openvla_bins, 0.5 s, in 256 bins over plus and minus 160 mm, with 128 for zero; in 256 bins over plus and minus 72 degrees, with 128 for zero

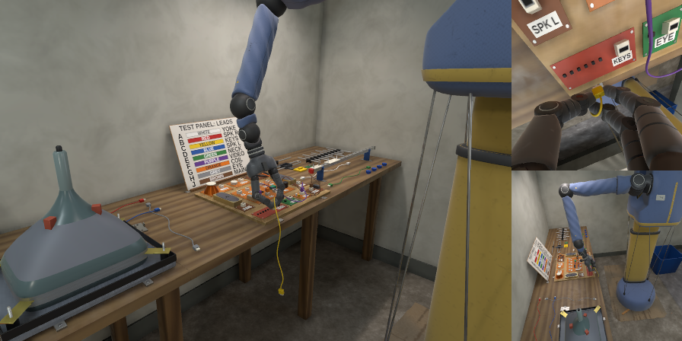R 64 115 1152, 33 94 8, 89 -34 29, 0, tips 0 -12 175, 15 19 179, -15 -3 173. Base. Camera 1232, 0 -96 -29

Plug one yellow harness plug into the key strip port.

134 95 154 128 129 128 0 128 128 128 128 128 128 128 128 128 128 128 128
